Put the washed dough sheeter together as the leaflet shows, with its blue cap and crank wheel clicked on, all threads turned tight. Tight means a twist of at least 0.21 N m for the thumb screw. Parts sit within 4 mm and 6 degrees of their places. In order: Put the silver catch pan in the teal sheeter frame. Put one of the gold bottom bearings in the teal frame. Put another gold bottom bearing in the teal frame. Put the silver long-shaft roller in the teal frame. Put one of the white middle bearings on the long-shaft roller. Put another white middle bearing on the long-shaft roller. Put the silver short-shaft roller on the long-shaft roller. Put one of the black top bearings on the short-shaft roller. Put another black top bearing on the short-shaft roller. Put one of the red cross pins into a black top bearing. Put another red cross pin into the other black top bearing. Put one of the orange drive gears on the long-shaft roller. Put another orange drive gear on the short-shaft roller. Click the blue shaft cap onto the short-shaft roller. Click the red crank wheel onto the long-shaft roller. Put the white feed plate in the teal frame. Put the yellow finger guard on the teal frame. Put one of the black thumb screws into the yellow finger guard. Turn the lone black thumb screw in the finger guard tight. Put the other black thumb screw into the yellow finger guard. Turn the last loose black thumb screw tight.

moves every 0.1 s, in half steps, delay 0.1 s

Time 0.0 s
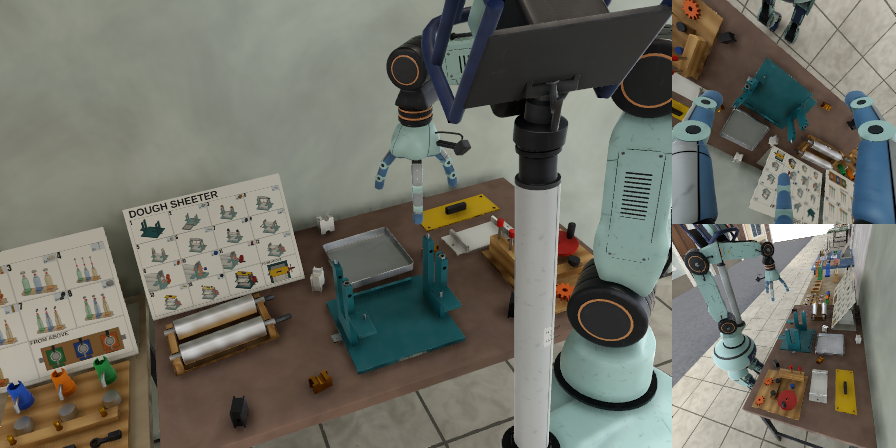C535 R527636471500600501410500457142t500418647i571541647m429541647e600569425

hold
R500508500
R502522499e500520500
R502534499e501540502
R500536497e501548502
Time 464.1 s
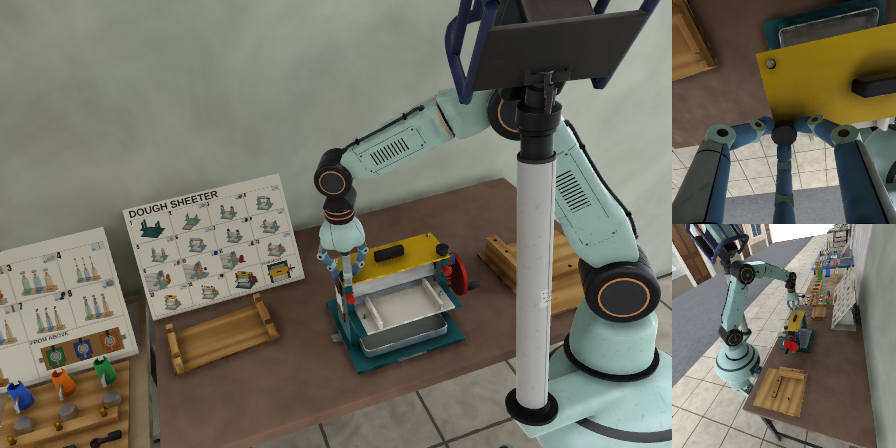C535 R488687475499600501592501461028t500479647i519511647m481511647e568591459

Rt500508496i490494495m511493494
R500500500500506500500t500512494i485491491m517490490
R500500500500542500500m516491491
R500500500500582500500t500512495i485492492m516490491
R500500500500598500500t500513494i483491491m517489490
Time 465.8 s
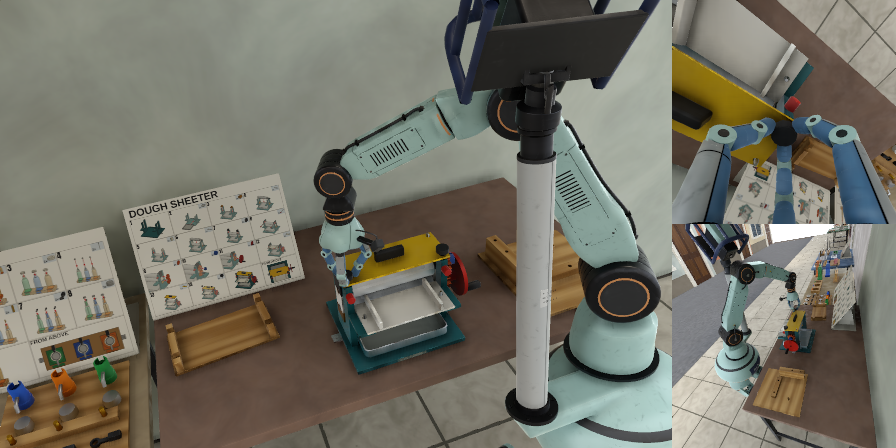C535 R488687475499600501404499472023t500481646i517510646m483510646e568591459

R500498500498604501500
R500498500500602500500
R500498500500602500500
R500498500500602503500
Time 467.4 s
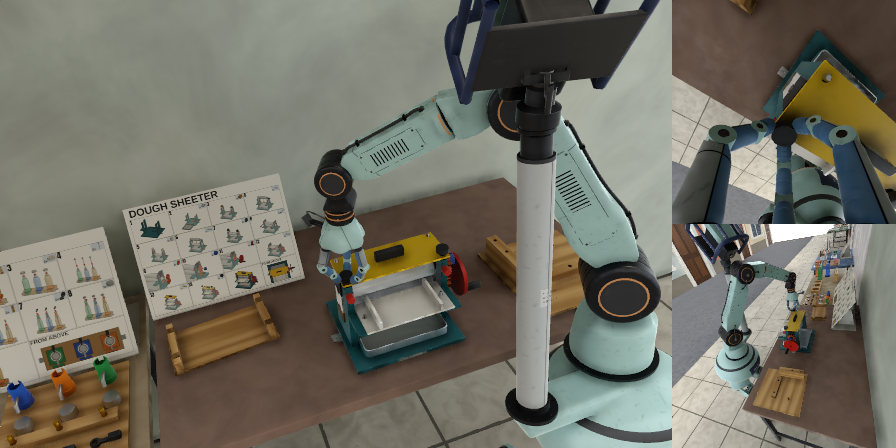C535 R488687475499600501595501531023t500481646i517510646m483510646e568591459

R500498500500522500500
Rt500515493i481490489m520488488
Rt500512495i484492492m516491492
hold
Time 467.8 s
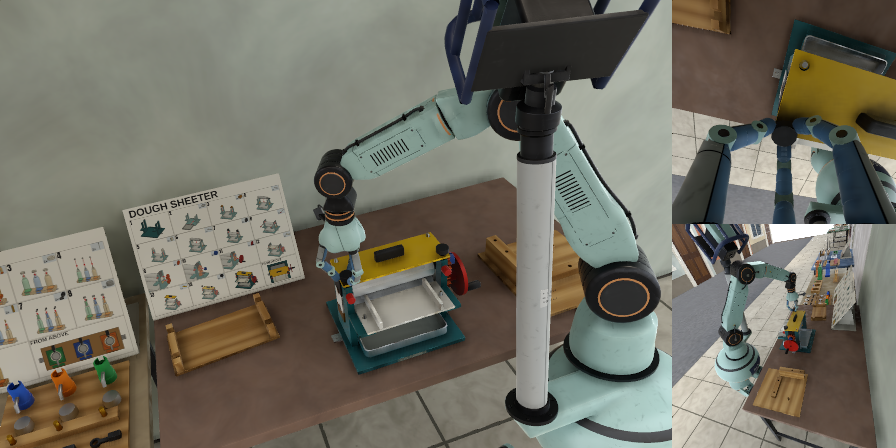C535 R488687475499600501600501505023t500481646i517510646m483510646e568591459

Rm516490491
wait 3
Rt500506497i492496496m508495496
Rt500501500i499500500m501500500
R500498500t500498500i502501500m498501500
Rt500496500i503502500m497502500
Rt500496500i503502500m497502500
Rt500497500
Rt500498500i502501500m498501500
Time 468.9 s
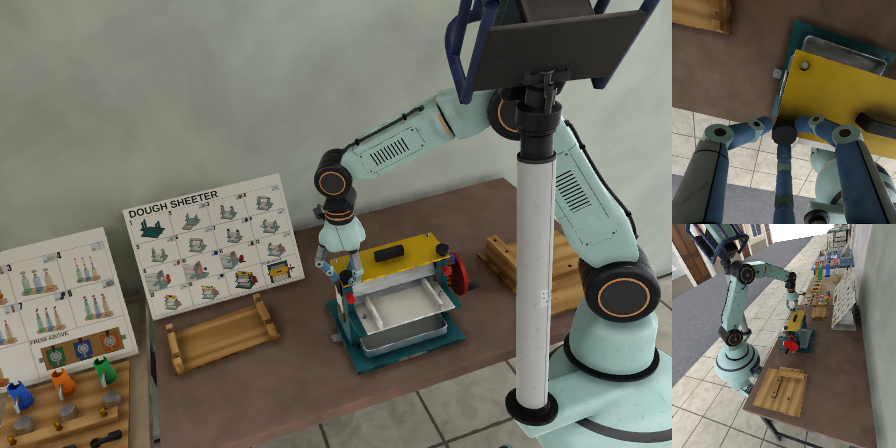C535 R488687475499600501600501505032t500476646i520512646m480512647e568591459

Rm498501500
R500500500500478500500t500499500
R500500500500436500500i501500500
R501500502502408499500
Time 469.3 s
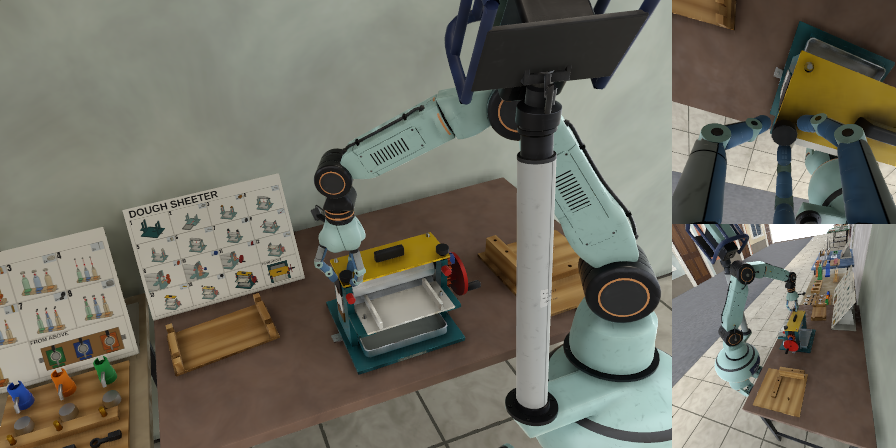C535 R488687475499600501598501518036t500474646i522513646m477513647e568591459

R501500502502398499500
R500500500500396500500
R500500500500396500500
R500500500502398499500
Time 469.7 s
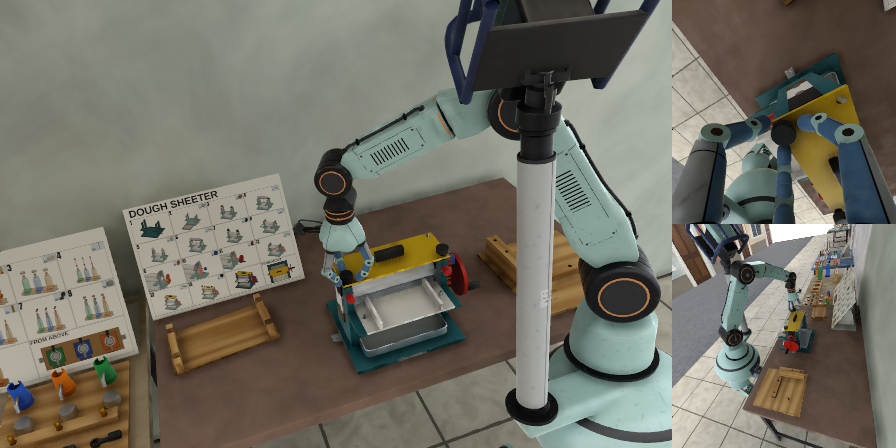C535 R488687475499600501558500582037t500474646i523513647m477514647e568591459

R500500500502398499500
R500500500500398500500
R500500500500398500500
R500500500502398499500
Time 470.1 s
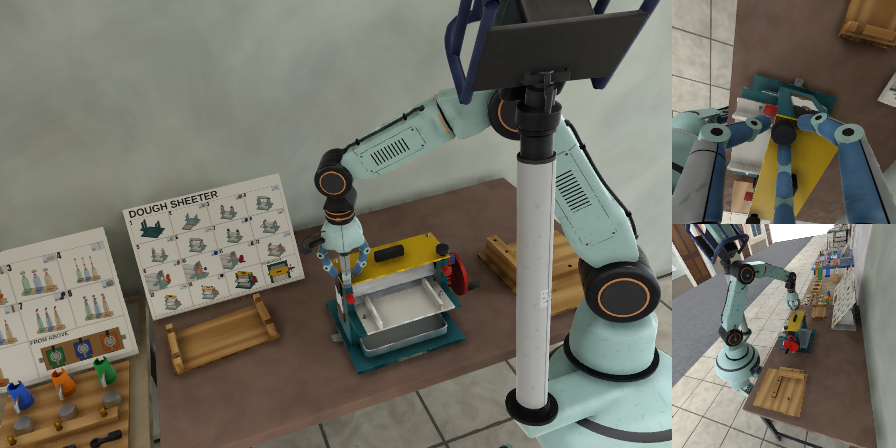C535 R488687475499600501484499599037t500474646i523513647m477514647e568591459

R500500500502398499500
R498500501502398499500
R498500501500398500500
R500500500500398500500
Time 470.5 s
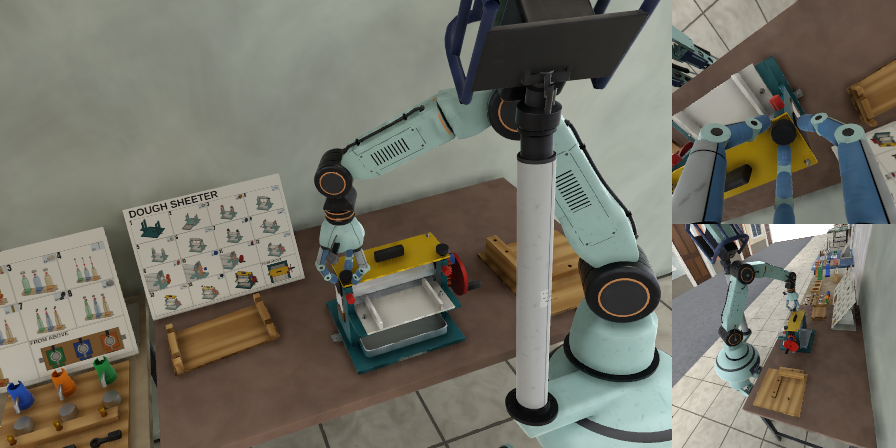C535 R488687475499600501420498560037t500474646i523513647m477514647e568591459

R500500500502398499500
R500500500502398499500
R499500498502398499500
R500500500502398499500
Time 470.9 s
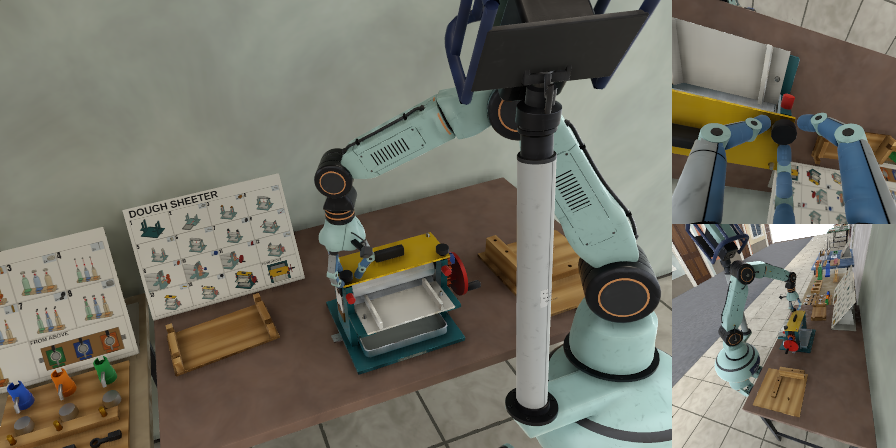C535 R488687475498600501401499487037t500474646i523513647m477514647e568591459

R500500500502396499500
R500500500502398499500
R500500500502398499500
R500500500502398499500
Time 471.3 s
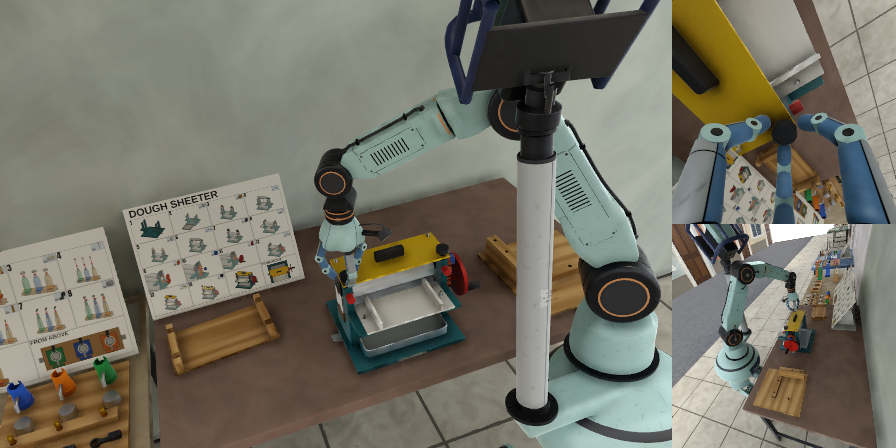C535 R488687475499600501439500421037t500474646i523513647m477514647e568591459

R500500500502396499500
R500500500500396500500
R500500500500398500500
R500500500502398499500
